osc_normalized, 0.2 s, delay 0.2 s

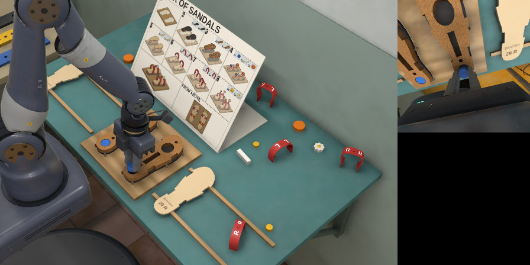R 279 -113 59, -15 1 -99, 0 -100 -1, 23. Base. Camera -179 -897 1176, 44 50 -75, 76 -65 0

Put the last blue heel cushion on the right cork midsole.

[0.002, 0.001, -0.033, 0.000, 0.000, 0.000, 0.69, 0.000, 0.000, 0.000]
